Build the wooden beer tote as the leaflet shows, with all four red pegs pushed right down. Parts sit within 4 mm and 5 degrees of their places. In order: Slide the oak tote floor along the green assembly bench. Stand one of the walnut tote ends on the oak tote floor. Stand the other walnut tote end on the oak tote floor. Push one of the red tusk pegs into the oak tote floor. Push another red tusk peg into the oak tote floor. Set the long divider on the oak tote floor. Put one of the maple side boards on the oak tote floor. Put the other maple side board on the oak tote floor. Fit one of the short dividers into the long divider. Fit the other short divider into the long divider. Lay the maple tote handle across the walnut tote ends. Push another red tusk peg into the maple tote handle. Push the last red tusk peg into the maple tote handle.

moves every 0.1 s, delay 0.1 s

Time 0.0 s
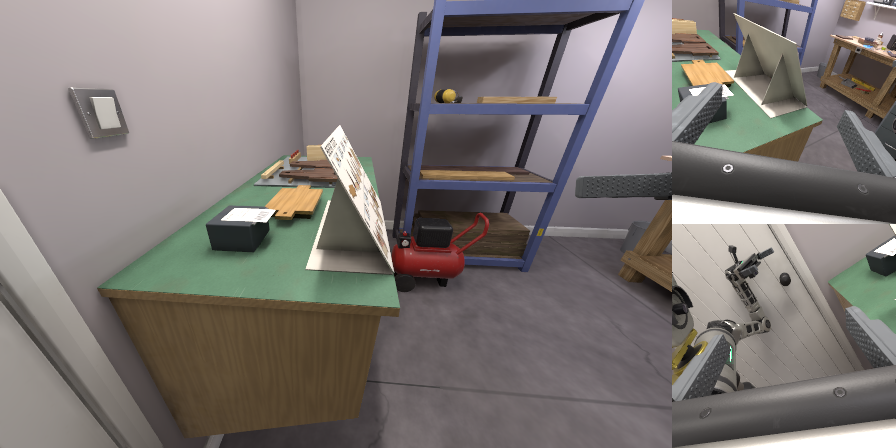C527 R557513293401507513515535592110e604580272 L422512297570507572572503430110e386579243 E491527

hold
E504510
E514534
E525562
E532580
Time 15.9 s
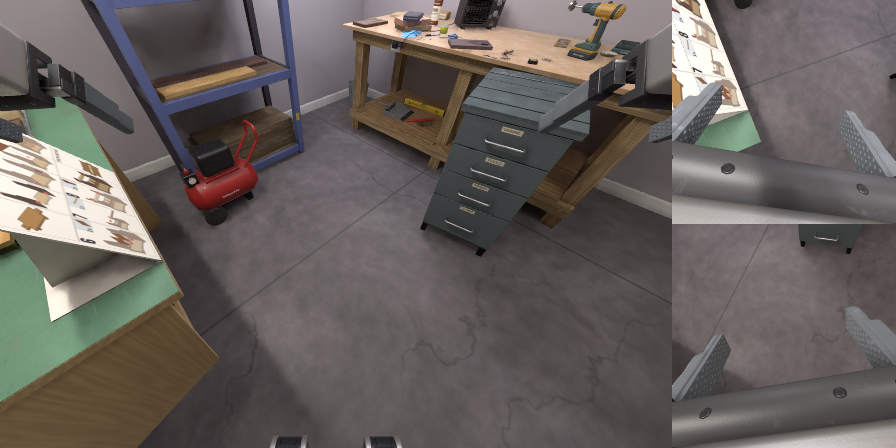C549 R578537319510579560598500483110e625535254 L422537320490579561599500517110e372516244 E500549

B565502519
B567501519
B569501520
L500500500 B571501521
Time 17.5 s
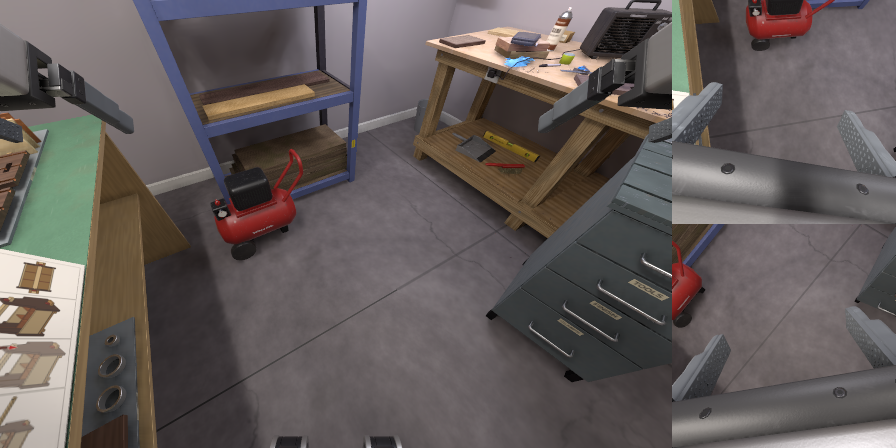C549 R578537319510579560598500483110e624535258 L422537320490579561599500517110e372516246 E500549

B532500509
B526500507
B519500506
B512500504
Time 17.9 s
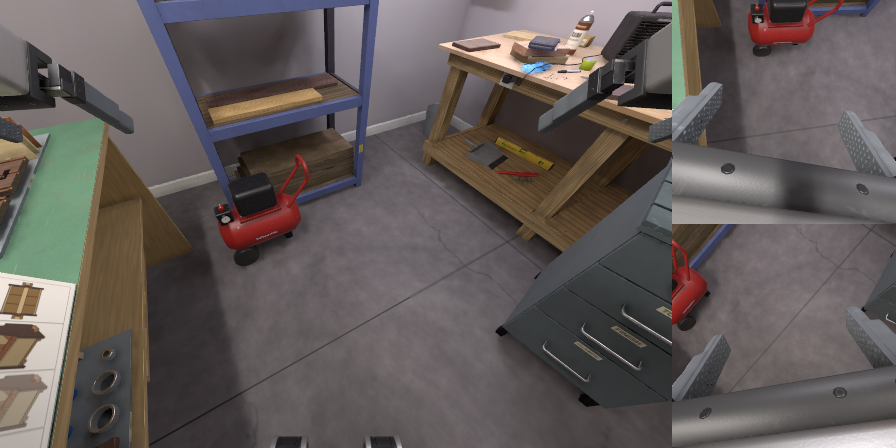C549 R578537319510579560598500483110e625535257 L422537320490579561599500517110e372516245 E500549

B506500502
B504500502
B508500507
B516500513
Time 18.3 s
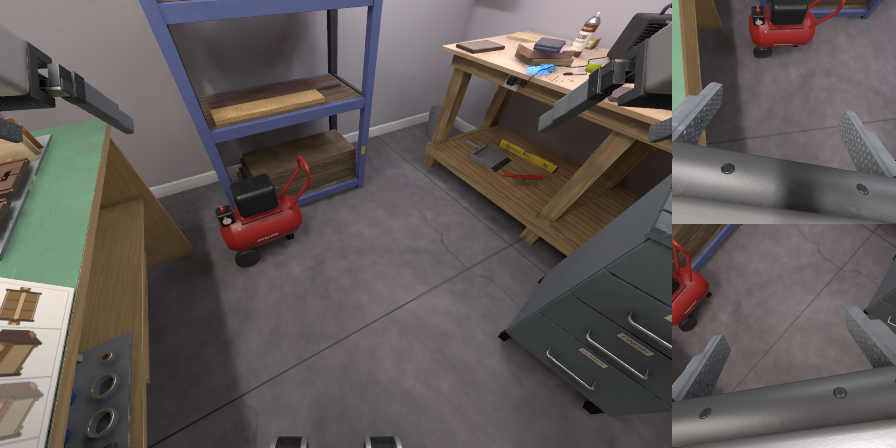C549 R578537319510579561598500483110e624535259 L422537320490579561599500517110e372516247 E500549

B524500519
B532501525
B538501531
L499501500 B544501536
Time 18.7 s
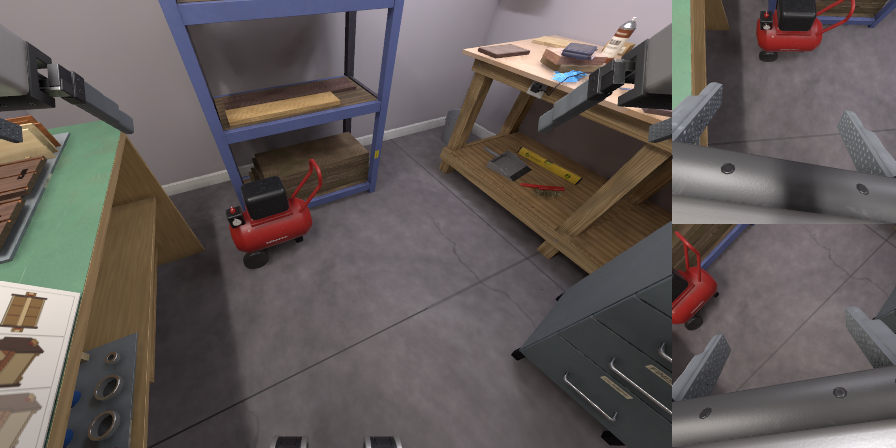C549 R578537319510579561598500483110e624535259 L422537320490579561599500517110e372516247 E500549

B549502540
B555502544
R499500501 L499500501 B559503547
B563503551
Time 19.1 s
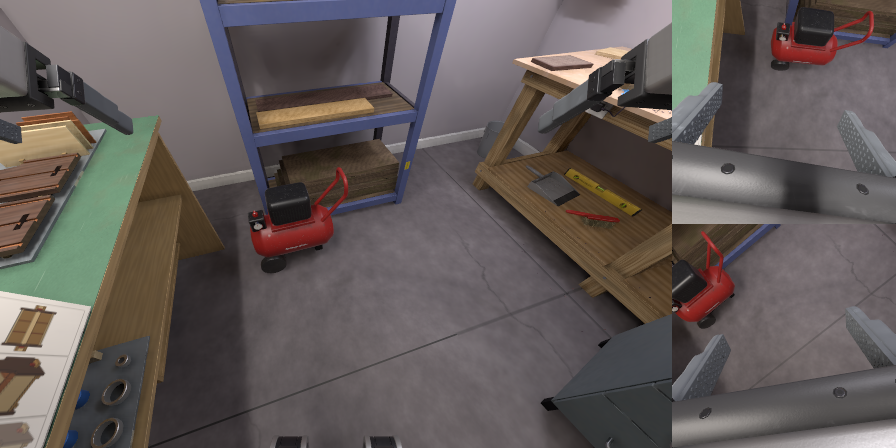C549 R578537319510579560598500483110e625535253 L421537320490579561599500517110e372516245 E500549

B566503554
B568503556
B569504556
B570504557
